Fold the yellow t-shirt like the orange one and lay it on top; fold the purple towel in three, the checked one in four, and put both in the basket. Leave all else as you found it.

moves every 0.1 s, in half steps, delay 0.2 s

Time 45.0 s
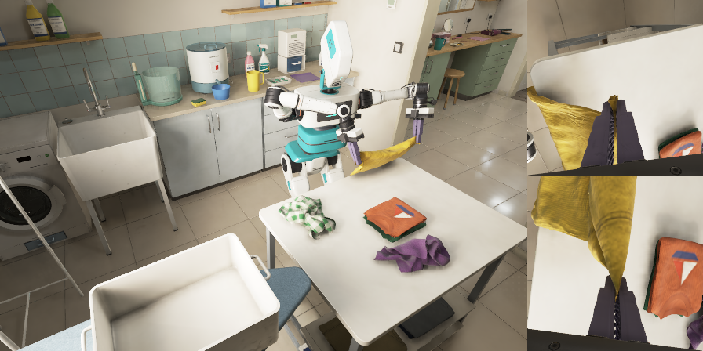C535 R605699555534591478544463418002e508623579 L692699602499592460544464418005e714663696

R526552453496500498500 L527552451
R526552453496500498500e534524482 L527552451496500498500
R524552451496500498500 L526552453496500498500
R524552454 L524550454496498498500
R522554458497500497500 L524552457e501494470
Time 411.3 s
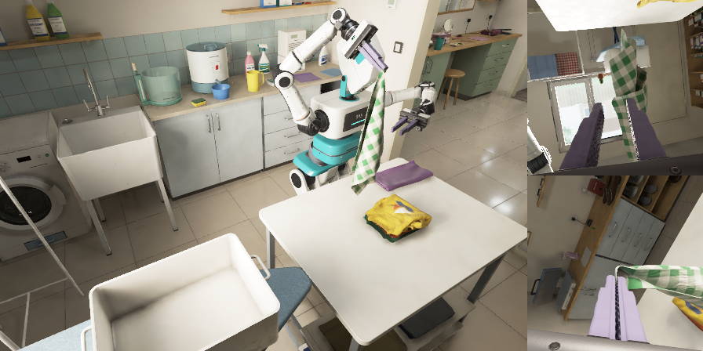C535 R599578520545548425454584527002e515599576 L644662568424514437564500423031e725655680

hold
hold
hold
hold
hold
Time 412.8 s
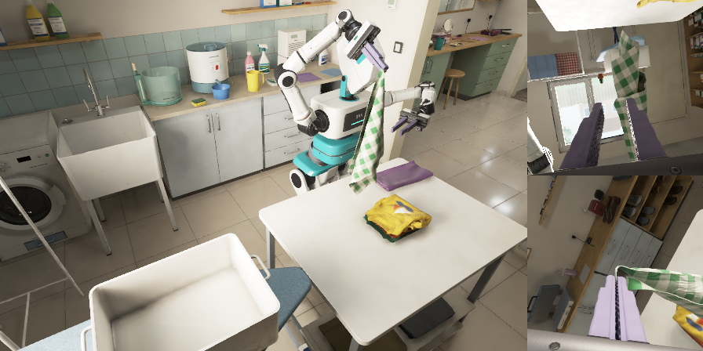C535 R599578519538545419453585526002e518598575 L644662568424514437564500423031e725655680

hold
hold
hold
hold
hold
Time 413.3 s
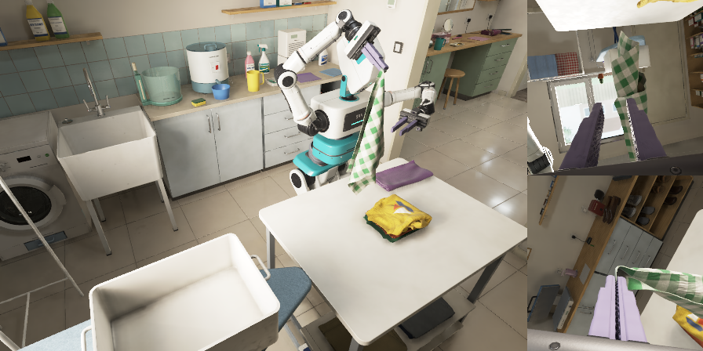C535 R599578519538545419453585526002e518598575 L644662568424514437564500423031e725655680

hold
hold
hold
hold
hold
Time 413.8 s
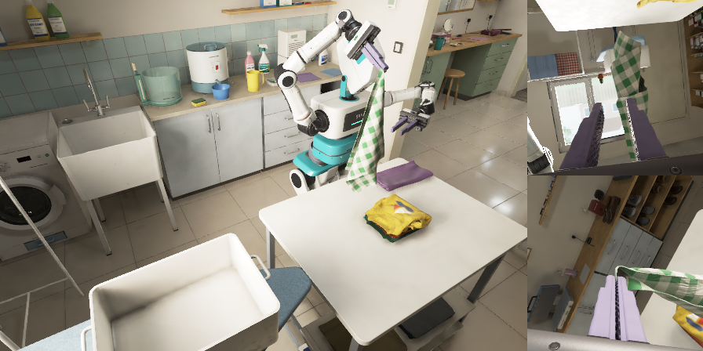C535 R599578519538545419453585526002e518598575 L644662568424514437564500423031e725655680

R502500490 L482494481498490501503
R505498481 L462488464498480501504
R502498475 L456486456500476500500
R502498477 L457484458500476500505
R503498479 L458484459498476501500
R503498479 L462486461498478501500
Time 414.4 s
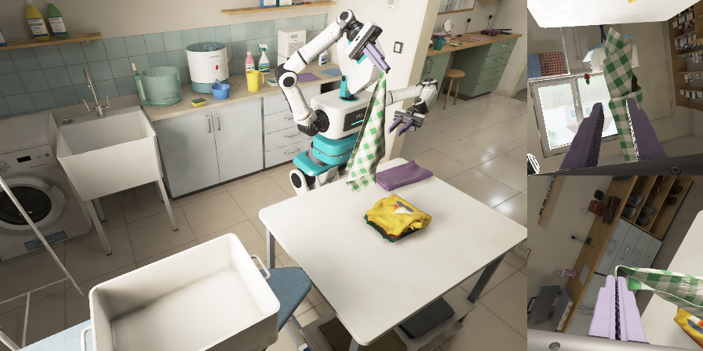C535 R599578516537546419453584526002e519598574 L639661563430513430571500430031e724648673

R501500486 L478494474500486500500e482458460
R502500496499500498500 Le502504483
hold
R501498502 L499496498498498501503e506516492
R499498490 L480494483498490501500e492492462
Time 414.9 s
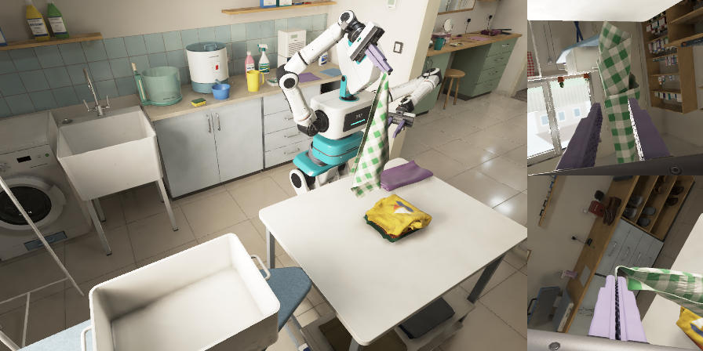C535 R600578512538545419454585526002e520598573 L630658554443513419582500443036e719633662

R502498480 L465490467500482500500e471458433
R502500477 L457486458499478498500e452440418
R502500480 L459486456497476500500e441438414
R504498483e507502486 L457486458498476501500e430442416
R504498483e508502485 L457486458498476501500
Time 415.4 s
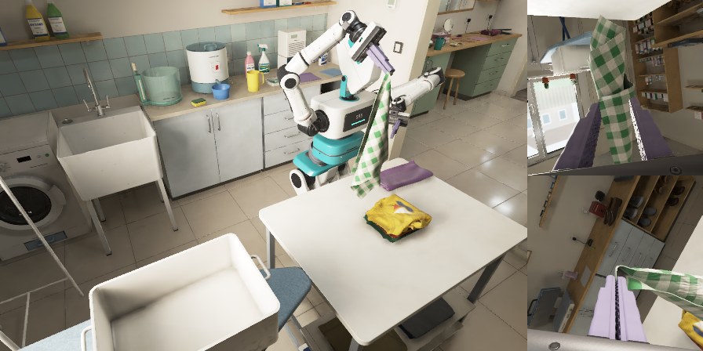C535 R600577509538545419454585526002e521598571 L624656548453513413588500452039e714626649

R503498482e508502488 L457488458500476500500
R503498482e507502489 L458488459500476500500
R502498483e507502489 L458488459497476500500
R503498482e507502489 L458488459497476500500
R503498482e507500489 L457488461498476501500
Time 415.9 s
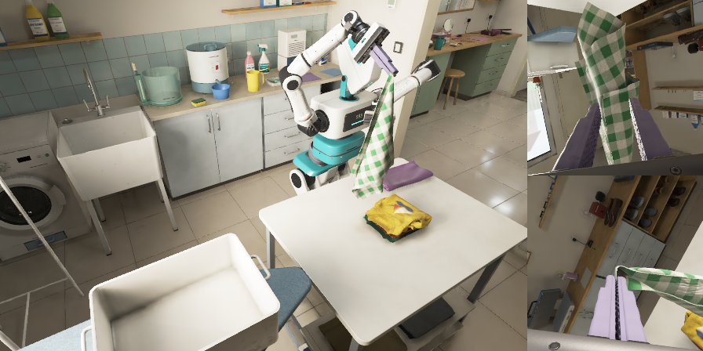C535 R601577504538545419454585526002e523598568 L612652536473512404596500473039e692612629

R503498485e505500491 L459488464498478501500
R502500490 L475492476500486500500
hold
hold
L501500502
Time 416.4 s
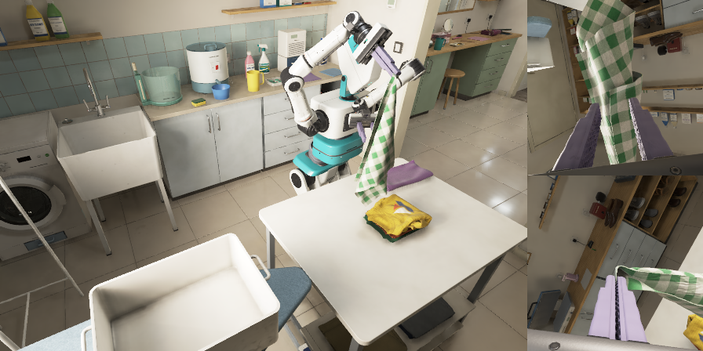C535 R602577499538545419454585526002e524599566 L601650527493511401600500493039e669608618

hold
hold
hold
hold
hold
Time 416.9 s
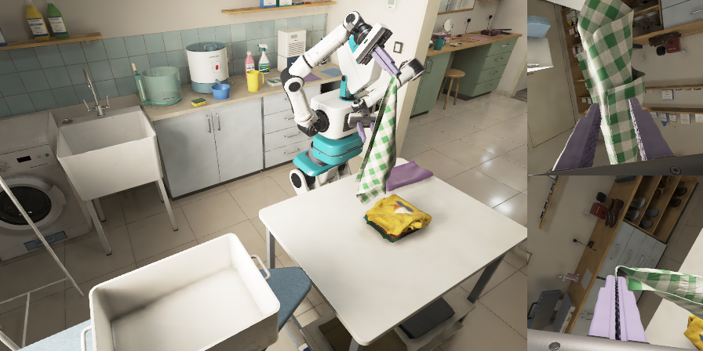C535 R602577500538545419454585526002e524599566 L602649527493511401600500493039e669607618

hold
hold
hold
hold
hold
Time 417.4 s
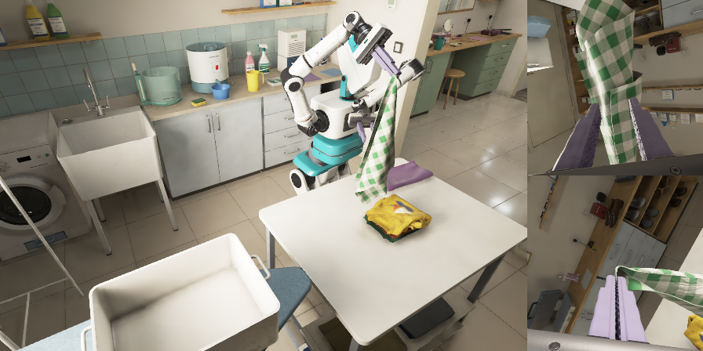C535 R602577500538545419454585526002e524599566 L602649527493511401600500493039e669608618

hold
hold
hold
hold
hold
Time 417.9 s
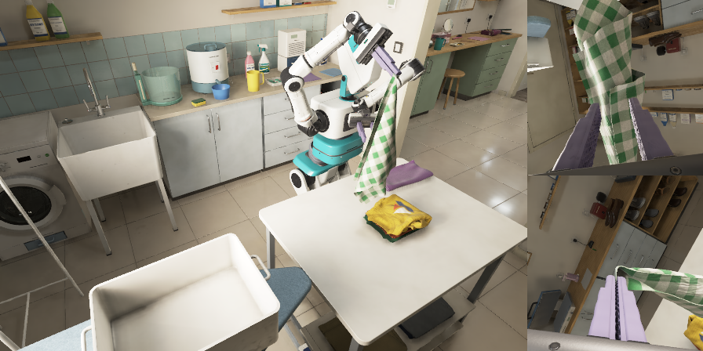C535 R602577500538545419454585526002e524599566 L602649527493511401600500493039e669608618

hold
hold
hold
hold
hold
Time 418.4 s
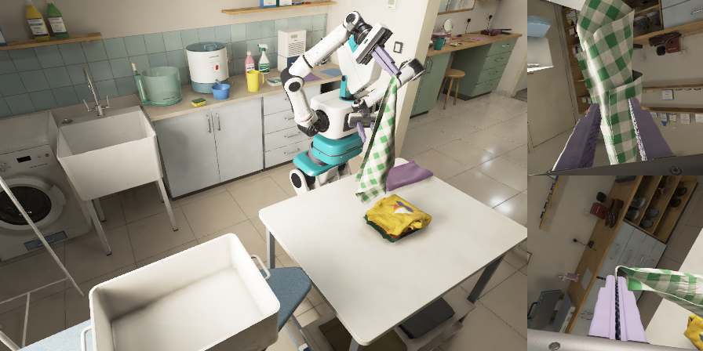C535 R602577500538545419454585526002e524599566 L602649527493511401600500493039e669608618

L496502485499492498496
L493502472497486500500
L492502478497490500500e480522470
L498502494500496500500e514536467
Le530542467
Le528544468
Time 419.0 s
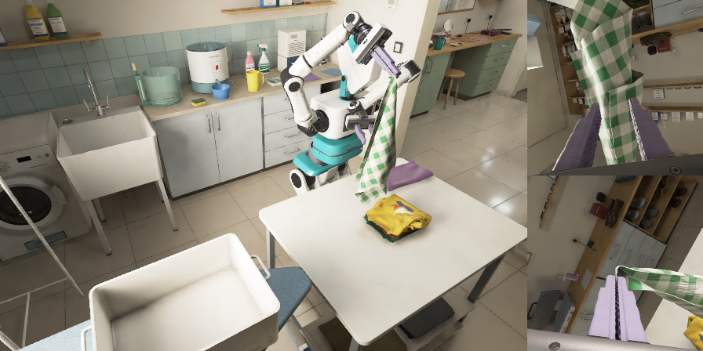C535 R602577500538545419454585526002e524599566 L600650523500509400600500500039e664610614

L497500497e520544471
L494500484497492500500e491532474
L494502471497486500500
L494502471498490501500
L501502476500496500497
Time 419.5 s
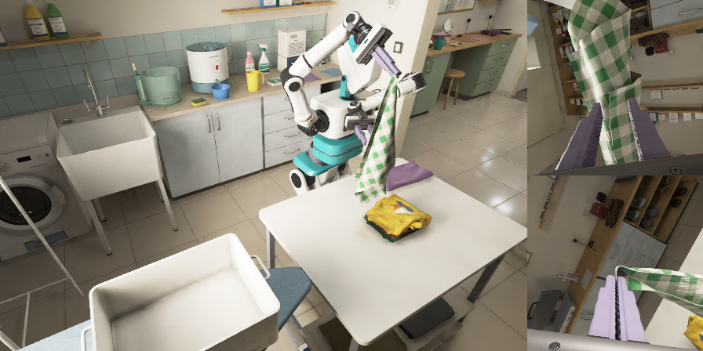C535 R602577500538545419454585526002e524599566 L600650522502509400600500502035e668620606

L503502479
L502502477e503518487
L499502477e507526484
L502502477e506524485
L501502479e502516490
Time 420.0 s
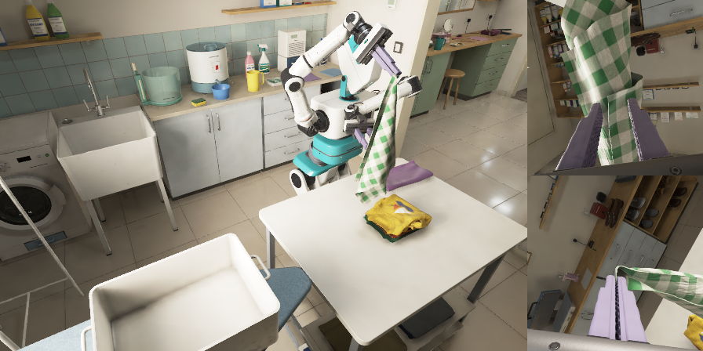C535 R602577500538545419454585526002e524599566 L600650515507509401600500507035e664623602

L501502479
L501502479
L503502479e502518490
L503502487e504518492
hold
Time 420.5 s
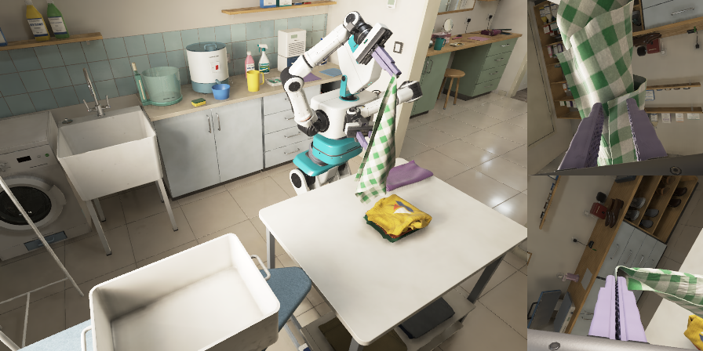C535 R602577500538545419454585526002e524599566 L600651509507509401600500507032e664627600

hold
hold
L500500500500500500494
L500500497500500500488
hold
L500502497500500500494
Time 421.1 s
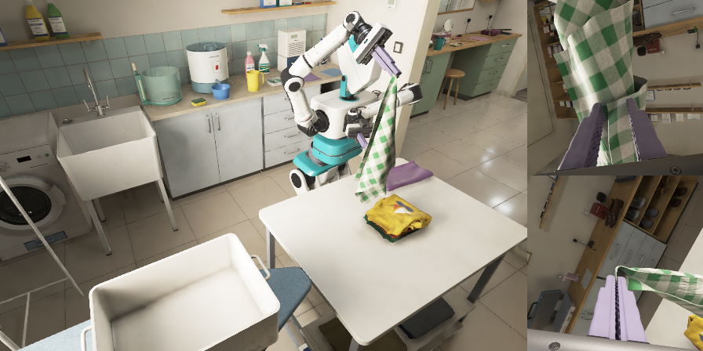C535 R602577500538545419454585526002e524599566 L600651507507509401600500507032e665630599

hold
L500500497
L499500498500500500493
L500500500500500500493
L500500500500500500495
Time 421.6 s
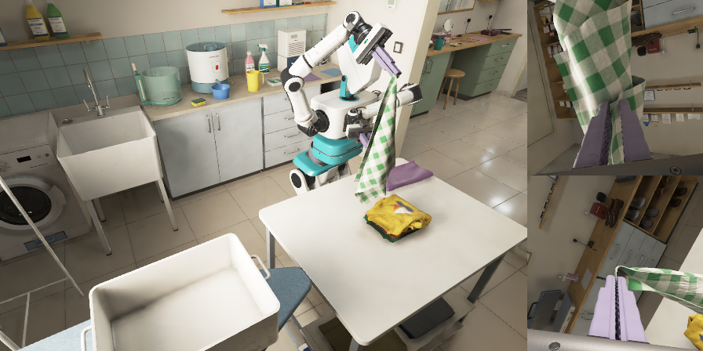C535 R602577500538545419454585526002e524599566 L600651506507509401600500507014e665630599

hold
hold
hold
hold
hold
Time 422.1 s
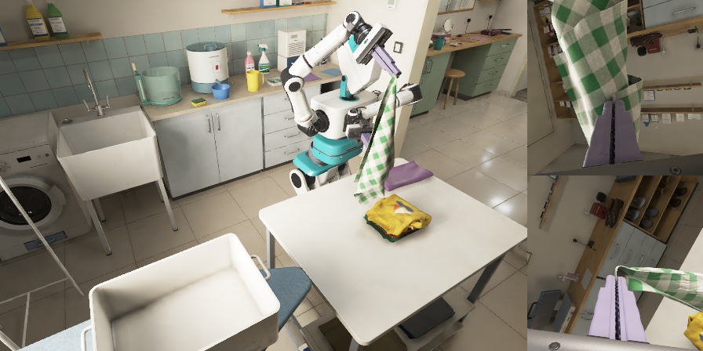C535 R602577500538545419454585526002e524599566 L600651506507509401600500507002e665630598

hold
hold
hold
hold
hold
hold
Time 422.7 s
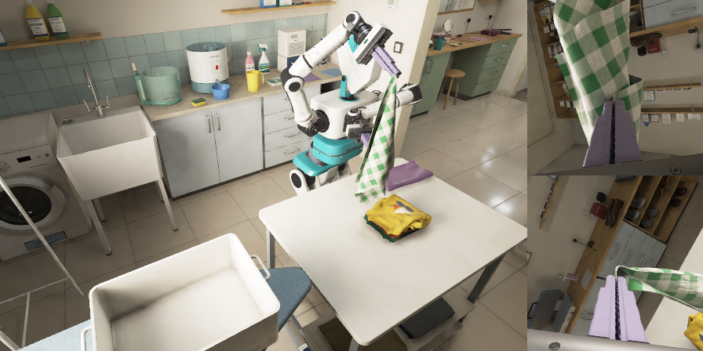C535 R602577500538545419454585526002e524599566 L600651506507509401600500507002e665630598

L513496515501506502500
L527494529503514500500
L532492536503518500500
L529494535503516500500
L527494535504516499500
L529494535504516499500
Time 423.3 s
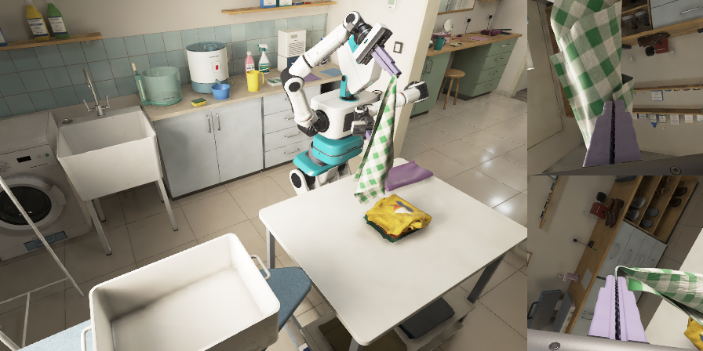C535 R602577500538545419454585526002e524599566 L605650511499510401600500499002e675629603

L531492537504516499500
L528494534503514500500
L517496520503510500500
hold
hold
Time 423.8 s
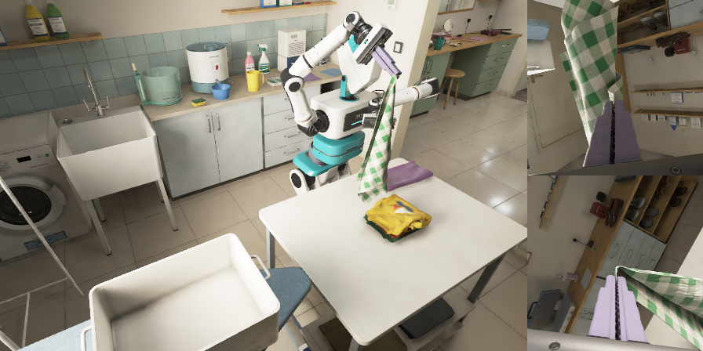C535 R602577500538545419454585526002e524599566 L613648521484513402599500484002e693628614

hold
hold
hold
hold
hold
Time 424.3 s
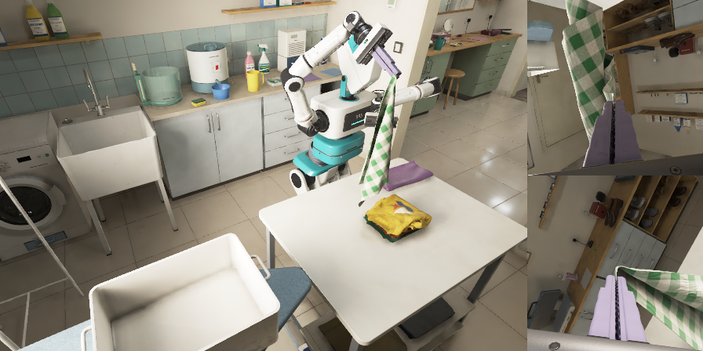C535 R602577500538545419454585526002e524599566 L613648521483514402598500482002e694628615

hold
hold
hold
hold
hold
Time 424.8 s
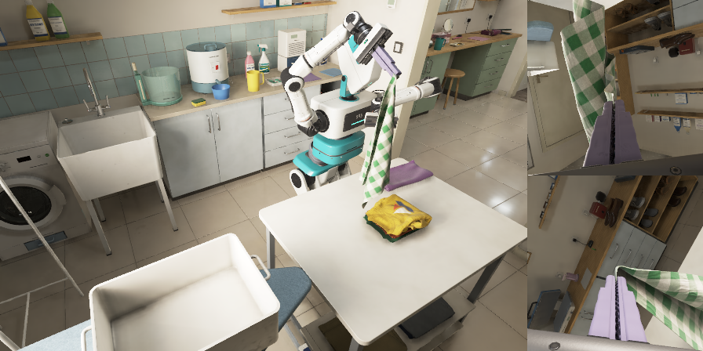C535 R602577500538545419454585526002e524599566 L613648521483514402598500483002e694628615

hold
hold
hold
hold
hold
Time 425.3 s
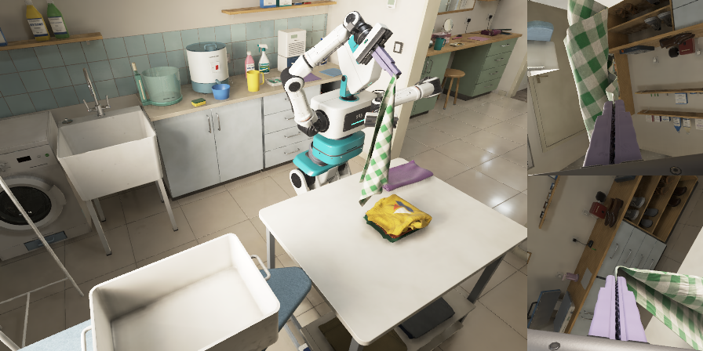C535 R602577500538545419454585526002e524599566 L613648521483514402598500483002e694628615

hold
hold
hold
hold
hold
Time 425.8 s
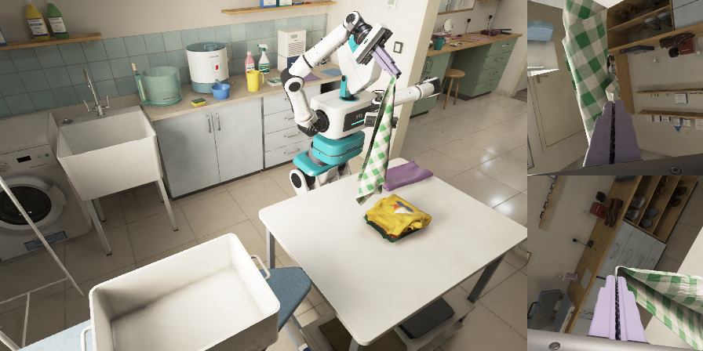C535 R602577500538545419454585526002e524599566 L613648521483514402598500483002e694628615

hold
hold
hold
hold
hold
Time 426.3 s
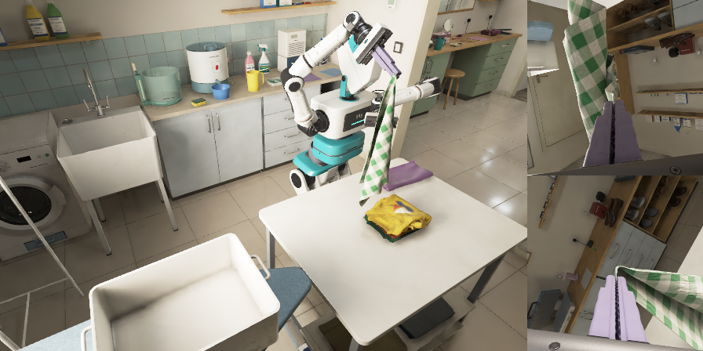C535 R602577500538545419454585526002e524599566 L613648521483514402598500483002e694628615

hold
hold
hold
R489500499504498499500 L506496508498510501500
R479504499510496497500 L513490513496522501500
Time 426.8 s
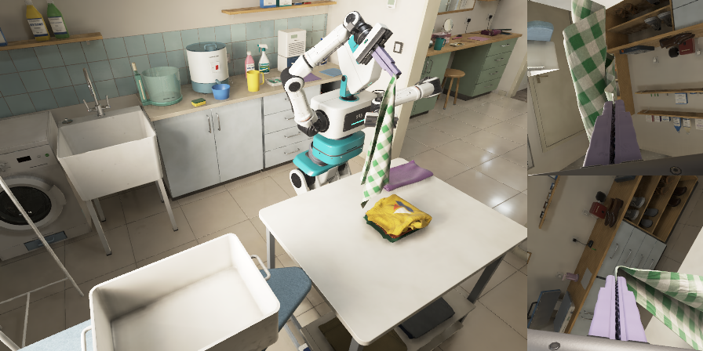C535 R602577500538545419454585526002e524599566 L613648521483514402598500483002e694628615

R476506499513494494500 L517486517494528502500
R477506498513494494500 L517486517494528502500
R476506496515494496500 L515486518494528502500
R476508499515496496500 L517486517494526502500
R476508499513496494500 L516484516496526501500
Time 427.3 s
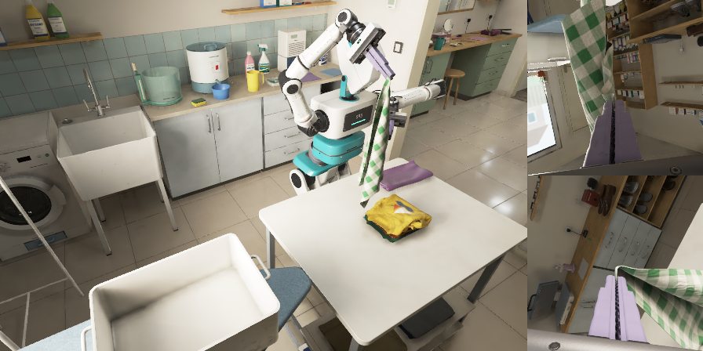C535 R597578499543552426456583533002e522601564 L617645525463509408593500463002e706634624

R476510499512496495500 L514484514498526501500
R477510498512494495500 L514484514498526501500
R479510499515494496500 L516482516498526501500
R477512501515496496500 L516482516498528501500
R477512501512496495500 L514480517498528501500
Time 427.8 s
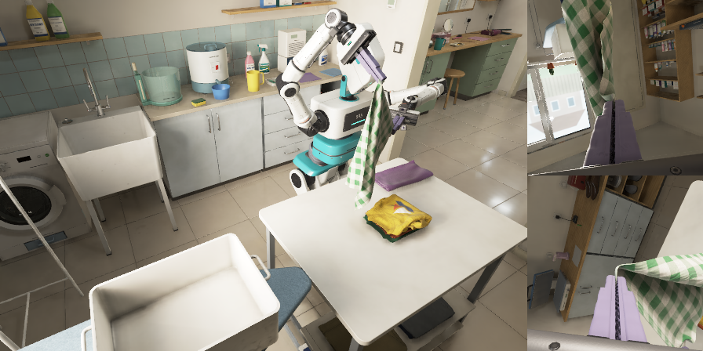C535 R590581499550559436458581541002e519603562 L621641529442506419581500442002e714636635

R477512501513496494500 L513480515500526500500
R480512501515496496500 L510478512502524499500
R481514503515496496500 L510478512502522496500
R481514503513494494500 L512478514502522496500
R478514502513494494500 L512478514502524499500
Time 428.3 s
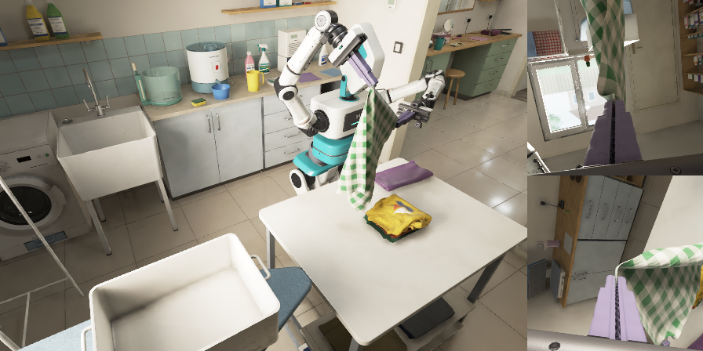C535 R585584500555564446459577549002e517605560 L625636532426506433567500426002e713628642

R480514504515496496500 L512478514503524497500
R480520504517496496500 L512474514509516492500
R477524506519494495500 L513468515514510486500
R475526508520492493500 L511464517517506483500
R475526508520492493500 L512464514514504483500
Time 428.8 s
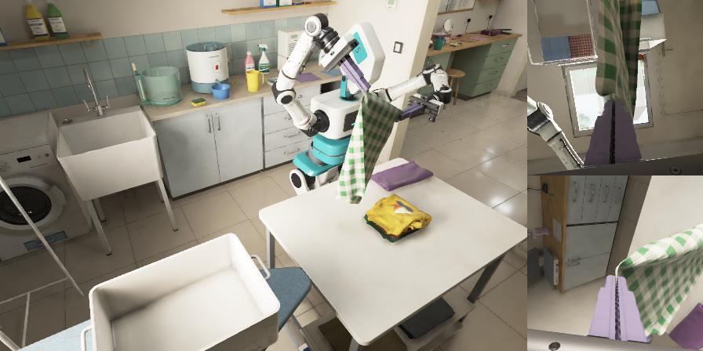C535 R580589501561568459460571559002e515608558 L628628536414513450550502414002e708621642

R482524507518494493500 L512470511506502479500
R486520509516494494500e492518484 L508474509498500476500
R488518510515494496500 L505474506494498474500
R488520507515494496500 L505474506493496472500
R488520507515496496500 L505474506493496472500
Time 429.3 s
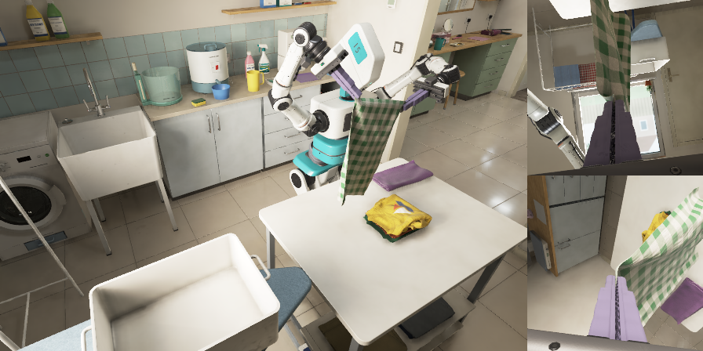C535 R575595503568569476460563567002e512613554 L631620539418533453549498413002e698609644

R489520509515496496500 L505472506494498474500e470476507
R491520511513494497500 L504472505494498474500e476484502
R492520509515494496500 L501474504493498472500e477486501
R492520509515496496500 L501474504493496472500e471482503
R492520512515494496500 L501472504493496472500e470482502
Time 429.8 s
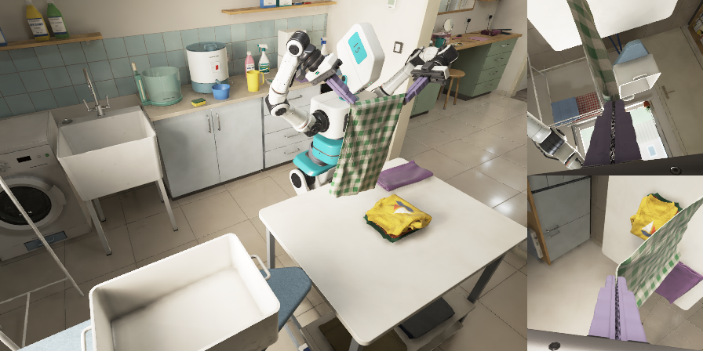C535 R572600505572568487460556572002e509618551 L632614541429548449549481415002e690602647

R492518512515494496500 L501472504494498474500e472484497
R495518509512496495500 L501476502494498477500e471486496
R497512505507498496500 L501486502496498485500
L501494502
R501498502501500502500
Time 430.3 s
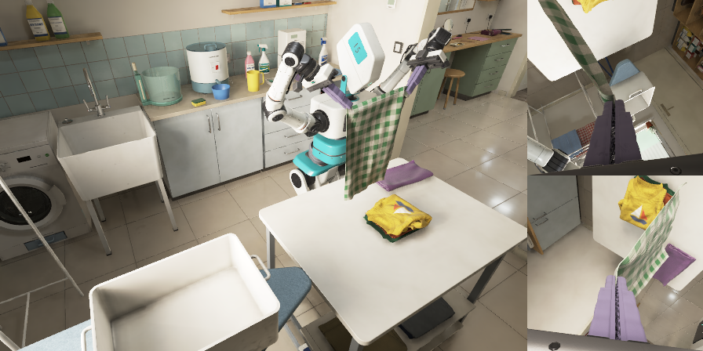C535 R570606508575566499459549577002e506623549 L633607542444561444544465418002e682598647

L502500499500500500500
hold
hold
hold
R500500500
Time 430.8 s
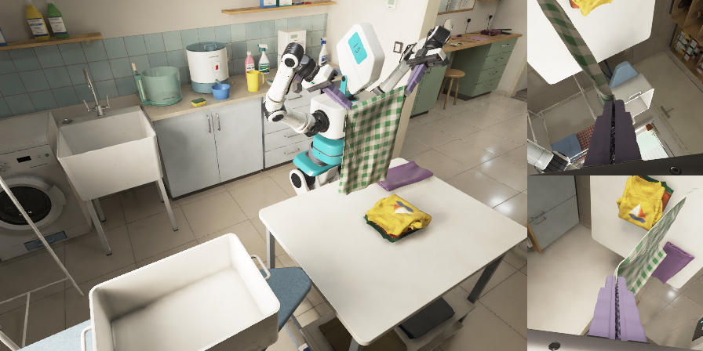C535 R570606509575566500459547578002e506623549 L633606542446562443544463418002e681597647

hold
hold
hold
hold
hold
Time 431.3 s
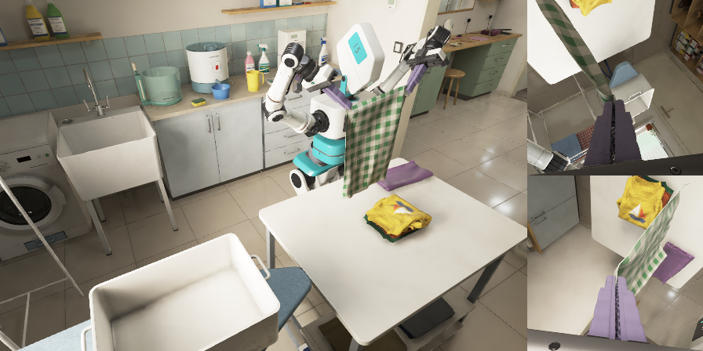C535 R570606509575566500459547578002e506623549 L633606542446562443544463418002e681597647

hold
hold
hold
hold
hold
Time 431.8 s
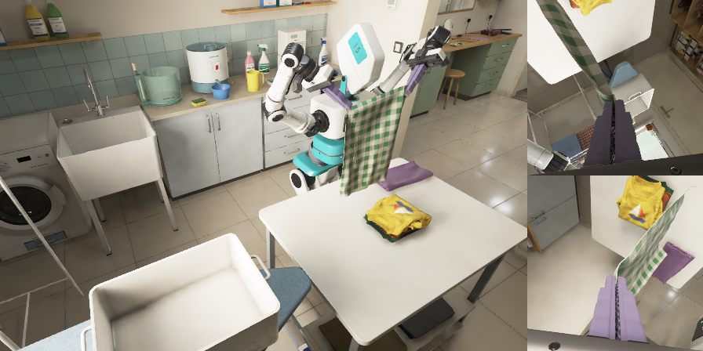C535 R570606509575566500459547578002e506623549 L633606542446562443544463418002e681597647

hold
hold
hold
hold
hold
